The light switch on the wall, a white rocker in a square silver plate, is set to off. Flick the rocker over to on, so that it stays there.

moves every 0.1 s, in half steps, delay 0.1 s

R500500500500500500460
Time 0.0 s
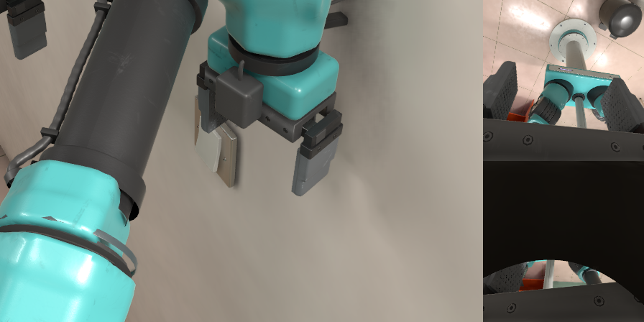C547 R509623370500600501574500433094 L436643434501600500574500432094

R497506504504500495460
R493518513510502490460
R485532522515504482460
R478544531519506476460
R471554534522506474460
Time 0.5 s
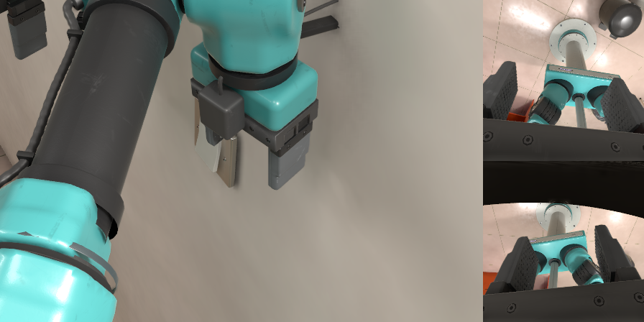C547 R506628373510599508572499431060 L436643434501600500574500432094

R466560537524506473460
R464562538524506473460
R464562538524508473463
R464562538524508473500
R461562538524506473500
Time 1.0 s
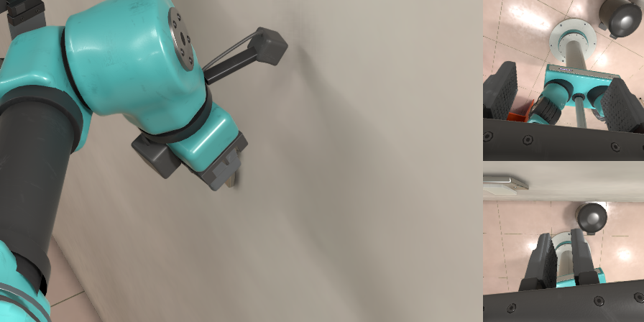C547 R498644383535590527567496426015 L437643434501600500574500432094

R464560538522506474500
R464562538524506473500
R465562540524506473500
R465560540524506473500
R469560543524506473500
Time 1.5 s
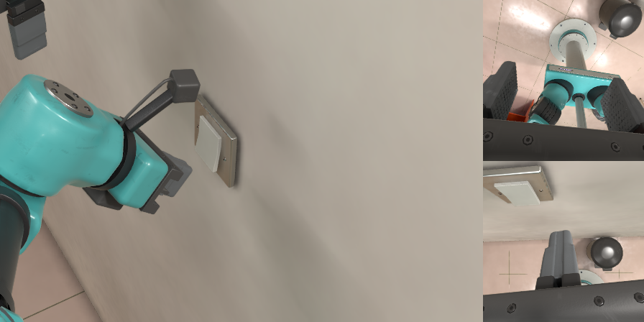C547 R488661394558571541561496421000 L437643434501600500574500432094

R475558541524504473500
R484550541522504474500
R494542538521506477500
R502530533517504481500
R506518527513502486500
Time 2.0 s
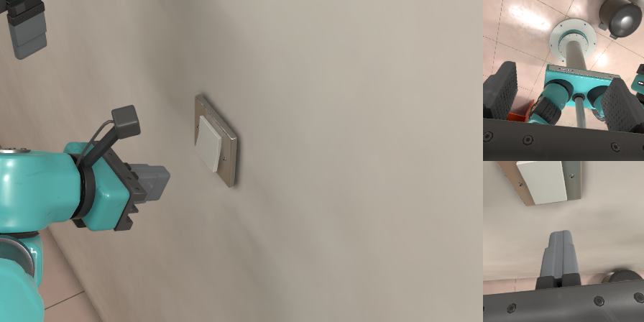C547 R483674405574546550556499417000 L437643434501600500574500432094

R506508515509502491500
R504504507
hold
R500500500
hold
R504502503
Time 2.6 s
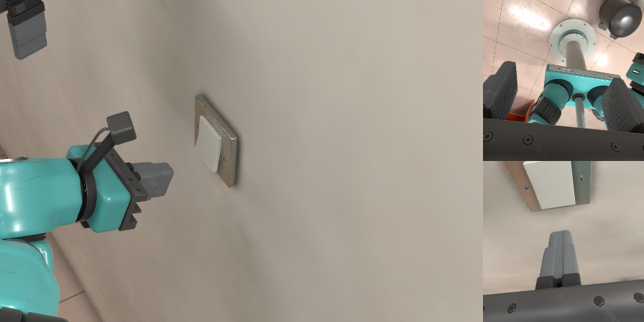C547 R484676407577539551555500417000 L436643434501600500574500432094

R514506508
R521508513
R526510518
R525510520
R526508518
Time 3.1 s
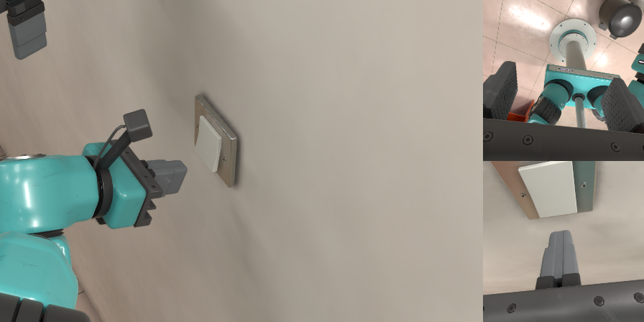C547 R489678411577539551555500417000 L436643434501600500574500432094

R522506515
R518502513
R515502510
R511500508
R508500507
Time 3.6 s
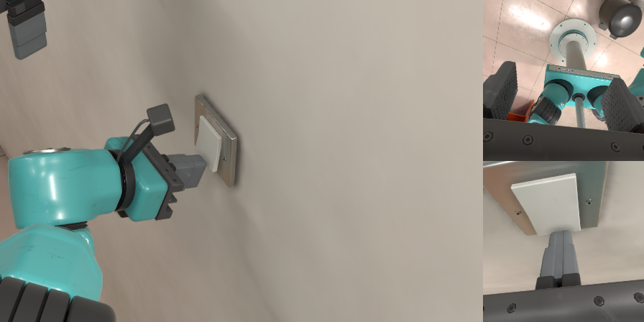C547 R494679414577539551555500417000 L436643434501600500574500432094

R508498507
R511498508
R515498510
R514498508
R511500508
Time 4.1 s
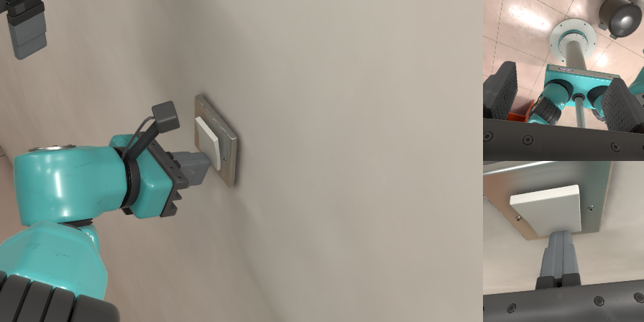C547 R495679415577539551555500417000 L436643434501600500574500432094

R512500509
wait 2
R503500501
R489500492500500500540
R467500477500500500540
R447500466500498500540
R437500457500500500540
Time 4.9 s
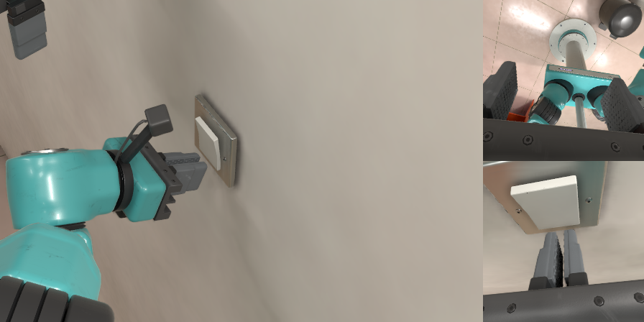C547 R492679413577539551555500417011 L437643434501600500574500432094

R436500455500500500540
R441500460500500500540
R452500467498500501540
R467500477498500501540
R481498486500500500538
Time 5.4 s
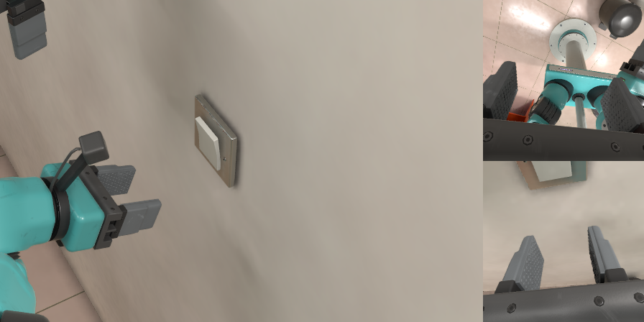C547 R476679402577539551556500417056 L436643434501600500574500432094

R491500496
hold
hold
hold
hold
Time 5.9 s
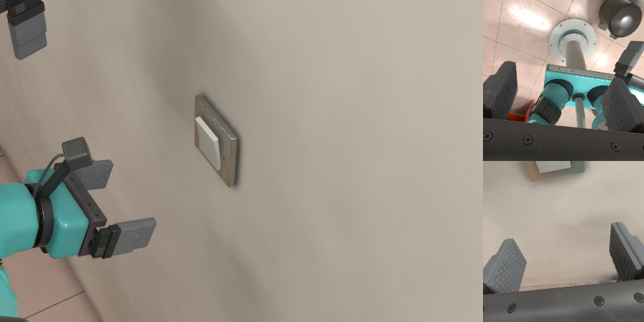C547 R474679400577539551556500417094 L436643434501600500574500432094

hold
hold
hold
hold
hold
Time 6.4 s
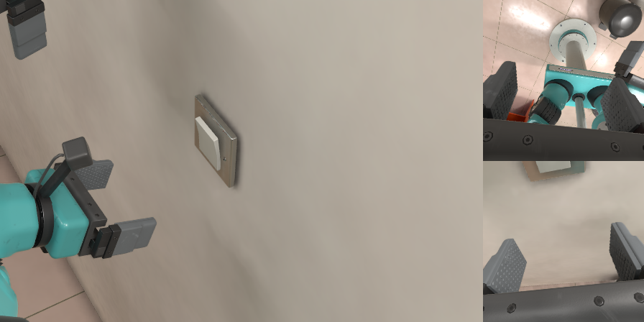C547 R474679401577539551556500417094 L436643434501600500574500432094

hold
hold
hold
hold
hold
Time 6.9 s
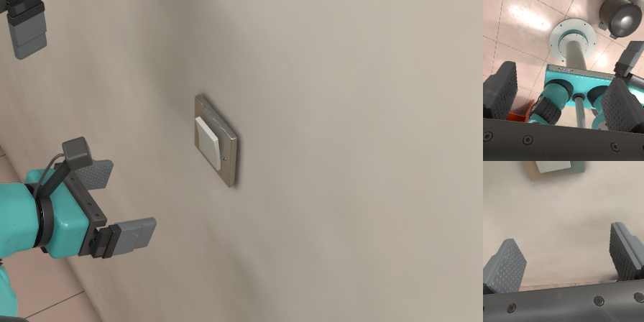C547 R474679401577539551556500417094 L436643434501600500574500432094

done
